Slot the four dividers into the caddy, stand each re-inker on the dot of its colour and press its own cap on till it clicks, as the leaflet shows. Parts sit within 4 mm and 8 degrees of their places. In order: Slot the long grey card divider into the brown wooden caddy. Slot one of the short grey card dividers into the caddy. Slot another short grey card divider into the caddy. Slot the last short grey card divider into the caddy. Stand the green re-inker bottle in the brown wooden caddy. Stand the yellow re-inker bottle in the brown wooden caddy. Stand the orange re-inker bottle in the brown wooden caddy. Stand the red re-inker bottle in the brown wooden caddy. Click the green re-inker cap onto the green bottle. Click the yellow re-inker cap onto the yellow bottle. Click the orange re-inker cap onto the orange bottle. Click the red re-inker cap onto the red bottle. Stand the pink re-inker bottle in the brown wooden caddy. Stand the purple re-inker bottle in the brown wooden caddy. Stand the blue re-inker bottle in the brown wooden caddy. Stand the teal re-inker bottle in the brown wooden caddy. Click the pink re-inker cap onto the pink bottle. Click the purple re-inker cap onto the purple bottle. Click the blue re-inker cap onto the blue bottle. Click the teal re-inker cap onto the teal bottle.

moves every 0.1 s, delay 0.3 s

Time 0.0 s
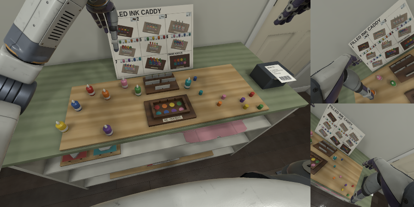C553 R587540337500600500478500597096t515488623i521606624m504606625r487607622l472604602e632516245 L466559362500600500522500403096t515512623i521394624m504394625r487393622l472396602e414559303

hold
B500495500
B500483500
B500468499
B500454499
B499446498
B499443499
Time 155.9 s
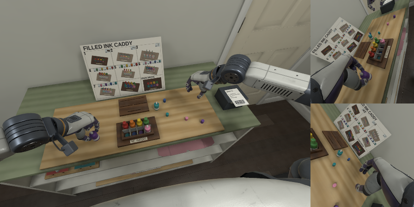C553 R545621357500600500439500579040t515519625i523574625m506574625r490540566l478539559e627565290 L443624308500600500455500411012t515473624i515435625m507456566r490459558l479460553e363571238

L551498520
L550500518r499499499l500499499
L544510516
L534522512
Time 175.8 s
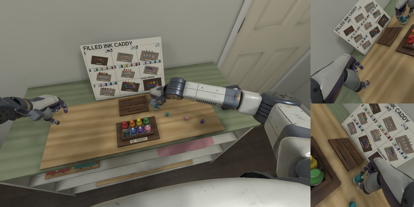C553 R501648361500600500439500579013t515526624i516565625m506543573r490540565l479539558e594590313 L404621325500600500479500402025t515481625i515426625m506457574r490460566l478461559e360561228

R500476500m500500497
R499461500m500500497r500500497l500500498
R498453498500499500500m500500497l500500498
R489454487500496500500m500500497r500500497l500500498
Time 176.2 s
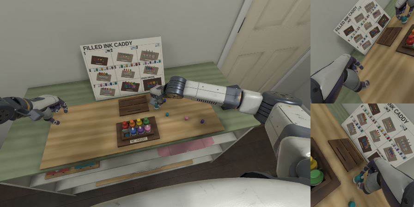C553 R501645361500600500439500579012t515527624i516565625m506544569r490540561l479540555e594589313 L404621325500600500479500402025t515481625i515426625m506457574r490460566l478461559e360561228

R478464474500494500500e491488511
R468479463500491499500m500500497r499501498l500501498
R463490458500489499500
R461497454499489500500
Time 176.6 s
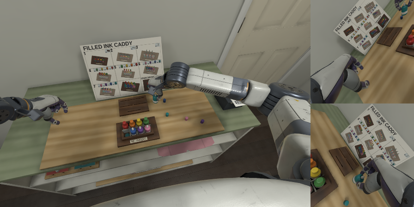C553 R499628358500600500436500577012t515527624i516565625m506544566r491540558l479540553e595583315 L404621325500600500479500402025t515481625i515426625m506457574r490460566l478461559e360561228

R461497454499489500500m500501499r500501499l500501499
R461498454499489500500
R462499456500489500500e465507509
R465509459500490500500t502512497r500502499e468510505
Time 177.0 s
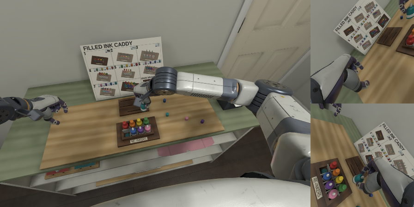C553 R484624341500600500426500567012t515527624i516565625m506544563r490541557l478541551e587584319 L404621325500600500479500402025t515481625i515426625m506457574r490460566l478461559e360561228

R471519466500491500500
R483526479
R493524491
R500516499
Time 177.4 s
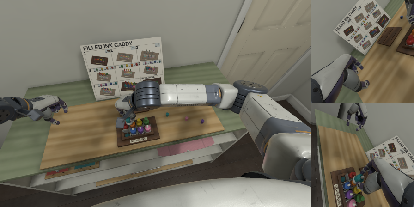C553 R470625324501600500417500556013t515527624i516565625m506545563r490543556l478542551e573588323 L404621325500600500479500402025t515481625i515426625m506457574r490460566l478461559e360561229

R501508500
R500502501
hold
hold
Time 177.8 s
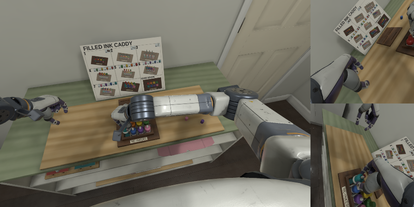C553 R467633320500600500415500553013t515527624i516565625m506545563r490543556l478542550e569593320 L404621325500600500479500402025t515481625i515426625m506457574r490460566l478461559e360561228

hold
hold
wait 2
R500505500
R500509500
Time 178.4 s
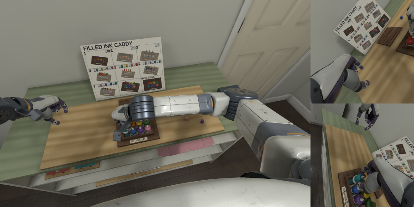C553 R467634320500600500416500553013t515527624i516565625m506545563r490543556l478542550e569594320 L404621325500600500479500402025t515481625i515426625m506457574r490460566l478461559e360561228

R500512500
R500511501
R500513501
R500515500
R500517500
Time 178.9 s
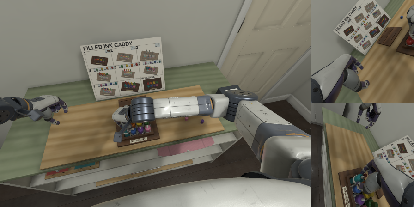C553 R467637320501600500416500553013t515527624i516565625m506545563r490543556l478542550e570595319 L404621325500600500479500402025t515481625i515426625m506457574r490460566l478461559e360561228

R500515500
R500510500
hold
hold
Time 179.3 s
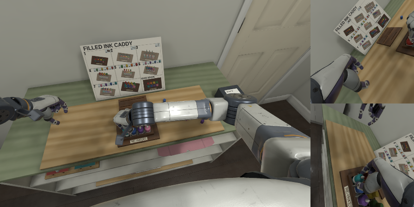C553 R467642320500600500416500553013t515527624i516565625m506545563r490543556l478542550e570597318 L404621325500600500479500402025t515481625i515426625m506457574r490460566l478461559e360561228

Rt501510498i500492498
R500502500t500503499i500497499
Rt500499500i500501500
Rt500497500i501503500
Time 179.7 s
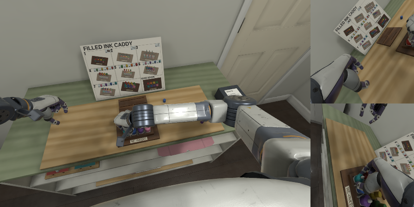C553 R466644320500600500416500553013t515527624i516565625m506545563r490543556l478542550e570599317 L404621325500600500479500402025t515481625i515426625m506457574r490460566l478461559e360561229

Rt500497500i501503500
hold
Ri500501500
hold
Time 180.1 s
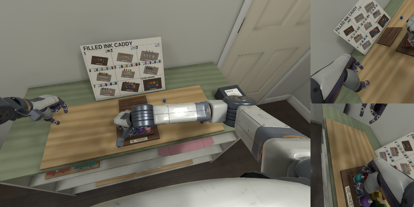C553 R466644320500600501415500553015t515525624i516567625m506545563r490543556l478542550e570599317 L404621325500600500479500402025t515481625i515426625m506457574r490460566l478461559e360561229

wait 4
R501500500
R501490500e500493505
R502478501t500501500i499500500m500499512r500497511l501497509e500487509
R507466503t500506499i499496499m500499510r500497509l501498508
R516462505t500510498i500492498m500500505r500499505l500499504
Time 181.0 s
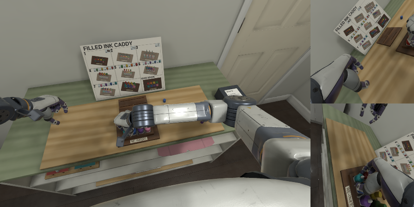C553 R467644320500600500415500553018t515523624i516569625m506545563r490543556l478542550e570599317 L404621325500600500479500402025t515481625i515426625m506457574r490460566l478461559e360561229

R533473510500500501500t500499500i500501500m500500502r500500502l500500503
R548489515t500496501m500500502r500500502l500500502
R557500518501500501500l500500502
R559502518m500500502e561479478
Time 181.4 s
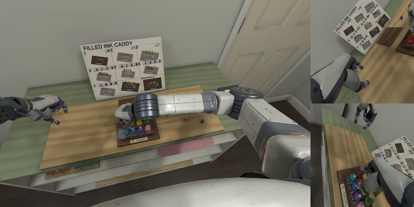C553 R471631322500600500416500554009t515530623i516564624m506544571r490541564l479539557e573592320 L404621325500600500479500402025t515481625i515426625m506457574r490460566l478461559e360561228

R557502518501500501500e558476475
R556502518500500501500
R556502518500500501500
R558502519501500501500
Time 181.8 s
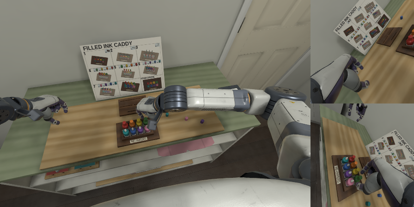C553 R493631329499600502416498553017t515525624i515569625m507543574r490540566l478539559e595586314 L404621325500600500479500402025t515481625i515426625m506457574r490460566l478461559e360561228

R558502518501500501500
R558503518500500501500
R556505518500500502500
R553510517
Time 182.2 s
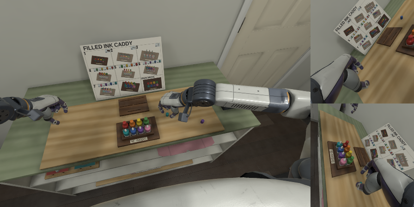C553 R516631336497600503415496553017t515524624i515569625m507543575r490540566l478539559e615575302 L404621325500600500479500402025t515481625i515426625m506457574r490460566l478461559e360561228

R539523512
R522535507
R508537503
R501528501501500500500
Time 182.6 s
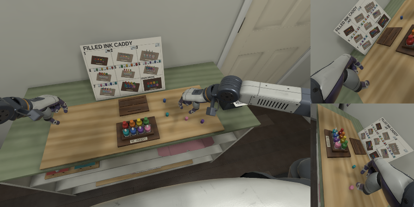C553 R538634343495600503416494553017t515524624i515569625m507543575r490540566l478539559e627565289 L404621325500600500479500402025t515481625i515426625m506457574r490460566l478461559e360561229

R500516500
R500507500
R500502500
hold
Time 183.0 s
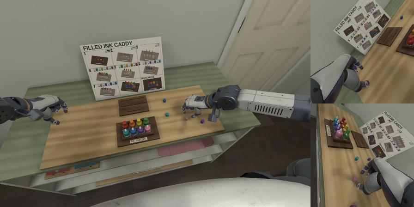C553 R541647344495600503416494553017t515524624i515569625m507543575r490540566l478539559e627568288 L404621325500600500479500402025t515481625i515426625m506457574r490460566l478461559e360561228

hold
hold
R500500500
hold
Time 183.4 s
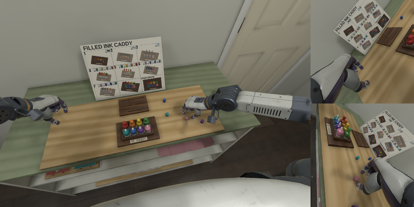C553 R541648344495600504416494553017t515524624i515569625m507543575r490540566l478539559e627569288 L404621325500600500479500402025t515481625i515426625m506457574r490460566l478461559e360561228

hold
Rt500499500i500502501
Rt500491501i500511502m499501510
Rt500479502i501522502m498510531
Rt500473500i504527500m497543547
Rt500474498i506520499m498557539
Rt500482497i506514497m502545518
Ri505508498m503522502
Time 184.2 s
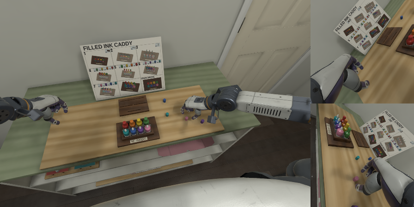C553 R541648344495600504416494553032t515516626i516581627m506544587r490540566l478539559e627569288 L404621325500600500479500402025t515481625i515426625m506457574r490460566l478461559e360561228

Rm502512499
hold
Rt500506501i500492501m500491500
R500501500t500516501i500486501m500488500
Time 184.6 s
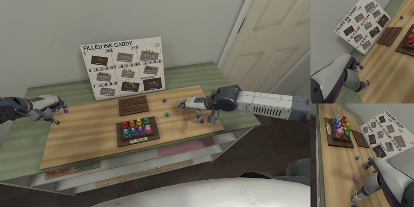C553 R541648344495600504416494553096t515489623i522602626m506598625r490540566l478539559e627569288 L404621325500600500479500402025t515481625i515426625m506457574r490460566l478461559e360561228

Rt500515501i500487500m500488500
R500501500t500512500i500490500m500488500
R499502500t500512500i500489500m500488500
R498507499t500513500i500488500m500488500e498501503
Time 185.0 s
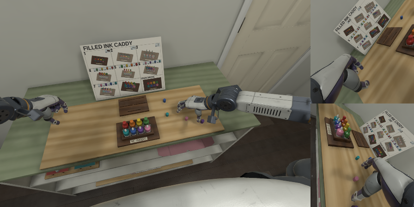C553 R541648344495600504416494553086t515495624i524597626m506596625r490540566l478539559e627569288 L404621325500600500479500402025t515481625i515426625m506457574r490460566l478461559e360561228

R497512498499501500500t500512500i500489500m500488500e496502506
R498515498t500510500i500488500m500488500e496506504
R499514499500500500500t500509500i500495500m500495500e497507502
Rt500502500i500494500m500495500
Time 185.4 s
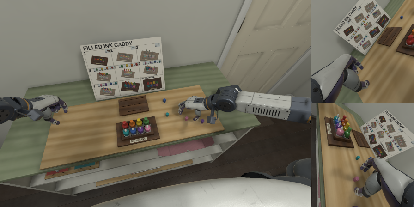C553 R541649344495600504416494553055t515512625i524582626m506582625r490540566l478539559e627570289 L404621325500600500479500402025t515481625i515426625m506457574r490460566l478461559e360561228

R500503500t500503500
Rm500498500
Rt500508499i500496499m500496499r500500498l501500498
Rt500505500i500494500m500495500r500500501l501500500
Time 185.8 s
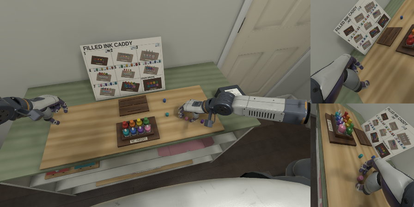C553 R540654343495600503416494554035t515522625i524572626m506572625r490540566l478539559e625571290 L404621325500600500479500402025t515481625i515426625m506457574r490460566l478461559e360561228

Rt500504500r500500501
Rt500503500i500496500m500496500l500500501
Rt500504500i500494500m500495500
Rt500504500m500495500
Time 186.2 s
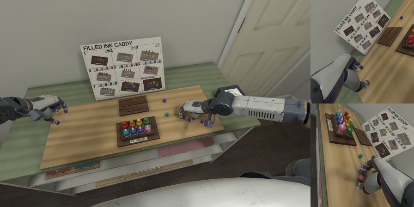C553 R540654344495600503416494554025t515527624i524567625m506567625r490540565l479539558e625572290 L404621325500600500479500402025t515481625i515426625m506457574r490460566l478461559e360561228

Rt500504500i500495500m500495500
Rt500504500i500494500m500495500
Rt500504500i500494500m500495500
Rt500499500i500499500m500495500
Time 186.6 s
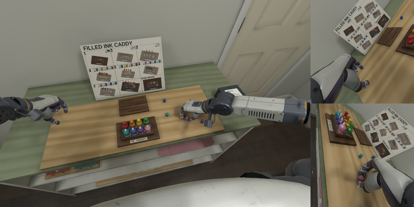C553 R540654344495600503416494554015t515531624i524560626m506561625r490540566l479539559e625571290 L404621325500600500479500402025t515481625i515426625m506457574r490460566l478461559e360561228

Rt500506498i499497498m500498498r500500499
Rt501514495i498495497m500496497r500500497l500500498
Rt501518494i498493497m500495497
Rt501513496i499494498m500496498r500500497l501500497
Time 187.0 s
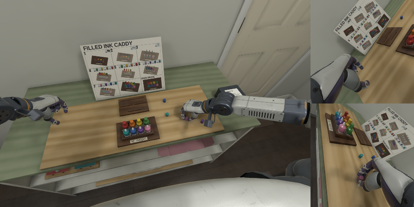C553 R540654344495600503416494554009t515532625i524556626m506557626r490540566l479539559e625571290 L404621325500600500479500402025t515481625i515426625m506457574r490460566l478461559e360561228

R500498500m500495498r500500497
R500489500r500500497l501501498
R500478500t501512496r500500497l500500498
R500465500t501513496i498493498m499494497r500500497l500500498
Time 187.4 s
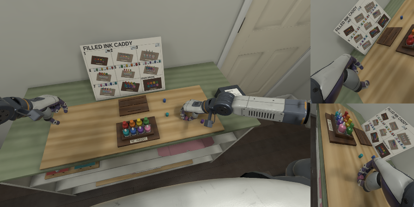C553 R540654344495600503416494554007t516535624i524556625m506557625r490540563l479539557e625571290 L404621325500600500479500402025t515481625i515426625m506457574r490460566l478461559e360561228

R497457499l500500498
R488456496500499500500r500501497l500501498
R477463492499498500500t501514495i498492497l500501498
R463477487499496500500m500494497l500501498
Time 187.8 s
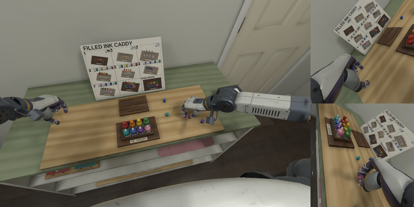C553 R540647344495600503416494554007t516535624i524556625m506557625r490540560l479540555e627568289 L404621325500600500479500402025t515481625i515426625m506457574r490460566l478461559e360561228

R454491484500495500500r499501499
R449499482500495500500t501515495l500501499
R449500482500495500500i499491497m500493497r499501499e472520530
R448499481500495500500r500501499
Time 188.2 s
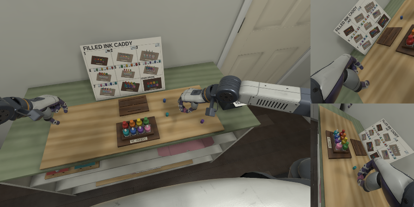C553 R532632341495600503414494551006t516535624i523556626m506557625r491541557l479541552e626566291 L404621325500600500479500402025t515481625i515426625m506457574r490460566l478461559e360561229

R449499481500495500500
R449501481500495500500t501516495
R453502483500495500500t501516494r500501500
R466506487500496500500
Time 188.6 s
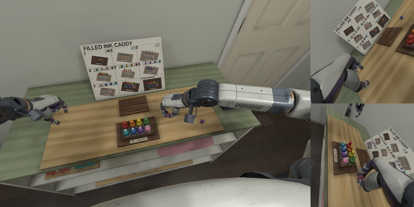C553 R512632333495600503411494545006t516535624i524556626m506557625r490542556l478542551e616575302 L404621325500600500479500402025t515481625i515426625m506457574r490460566l478461559e360561229

R479509492
R490508496500499501500
hold
hold
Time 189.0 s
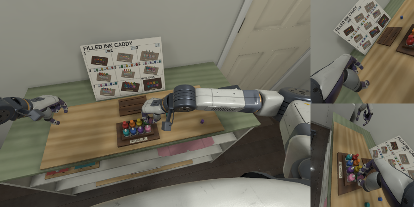C553 R494632326495600502408495539005t516536624i525556626m506557625r490543556l478542551e601584311 L404621325500600500479500402025t515481625i515426625m506457574r490460566l478461559e360561228

R500500500
hold
hold
Ri497491496
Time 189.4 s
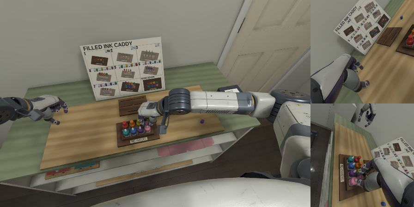C553 R491635325494600502408494538005t516536624i525556626m506557625r490543556l478542551e599586312 L404621325500600500479500402025t515481625i515426625m506457574r490460566l478461559e360561228

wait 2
R500504500
R500508500
R500510500
R500510500
